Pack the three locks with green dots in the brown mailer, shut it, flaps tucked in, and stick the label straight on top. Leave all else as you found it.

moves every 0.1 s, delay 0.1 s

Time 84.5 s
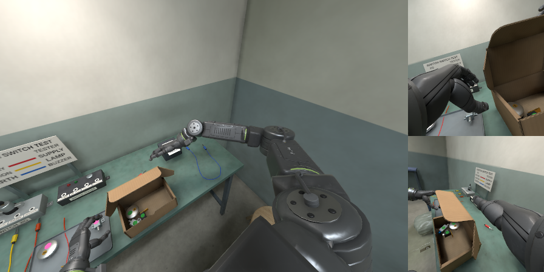C539 R458613343477582448403487523000t545571574i514580606m502573604r487581601l470582588e560576336 L408640294504569573556559442048t512491605i518430605m503430605r489430602l477429592e461630188

Rt474468495i500460498m503463462r505452458l511450464
Rt482478495i500484497r502485467l509480466
Rt490489496i500495499m500498494
Rt497497498m500500495r500500495l501500495
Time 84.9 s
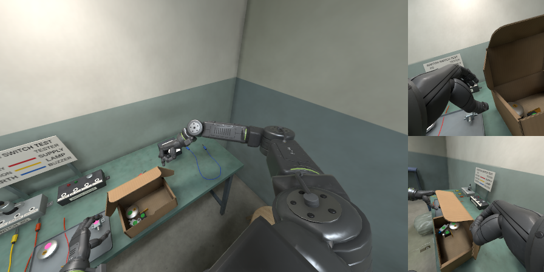C539 R458613343477582448403487523000t520539570i514542605m505536566r491534557l481532553e560576336 L407640294504569573556559442048t512491605i518430605m503430605r489430602l477429592e461630188

R504503495502500500500t499499499l500501497
R513512484507500501500t499499499
R524522473512499503500
R532529463516499504500
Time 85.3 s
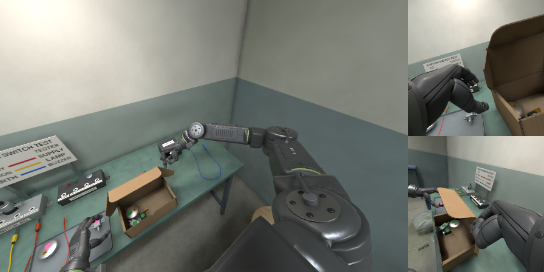C539 R461617339476585454404484521000t519537568i515540605m505537562r491534556l481533550e565576334 L408640294504569573556559442048t512491605i518430605m503430605r489430602l477429592e461630188

R532533459517499505500t499500499
R523535459516500507500
R505535463512501509500
R481535469506502512500
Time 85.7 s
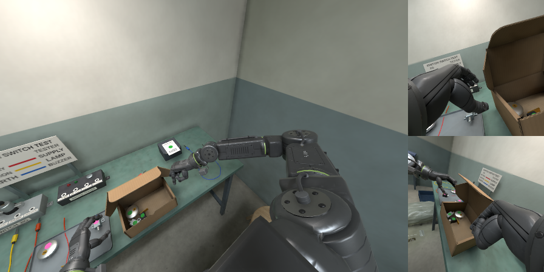C539 R469630327469590471405473518000t518538567i515540605m505537562r491534556l481533550e575576329 L407639294504569573556559442048t512491605i518430605m503430605r489430602l477429592e460630189

R461534473500503513500e472537500
R449532477494502511500e458539503
R444528479488500506500e447534506
R441526482483498501500e441535502
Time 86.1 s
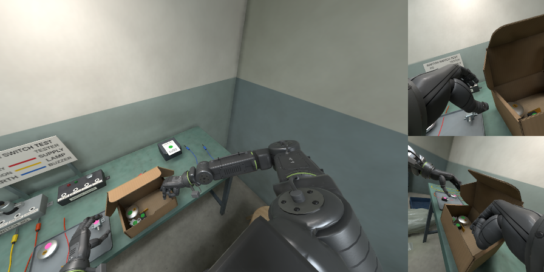C539 R454641318457584467410462521000t518538567i515540605m505537562r491534556l481533550e563589330 L407640294504569572556559442048t512491605i518430605m503430605r489430602l477429592e461630189

R441525482482497496500e438534497
R445527477484496492500e437527496
R453530472488496487500e437515497
R461532468492497484500e439504500
